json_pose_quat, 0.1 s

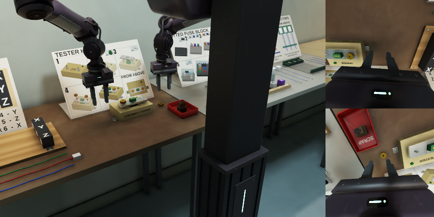R 475 -158 96, 0 0 -100, 24 97 0, 38. L 457 156 115, 0 0 -100, 7 100 0, 38. Base. Camera -576 529 602, 75 -49 -44, -55 -84 -1
{"right": {"position": [0.475, -0.158, 0.096], "rotation": [0.000, -0.120, -0.993, -0.001], "gripper": 0.038}, "left": {"position": [0.457, 0.156, 0.115], "rotation": [0.002, -0.033, -0.999, 0.001], "gripper": 0.038}, "base": [0.000, 0.000, 0.000]}

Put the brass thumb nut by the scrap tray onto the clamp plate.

{"right": {"position": [0.481, -0.145, 0.080], "rotation": [0.001, 0.015, -1.000, -0.001]}, "left": {"position": [0.450, 0.191, 0.116], "rotation": [0.002, 0.154, -0.988, 0.002]}}
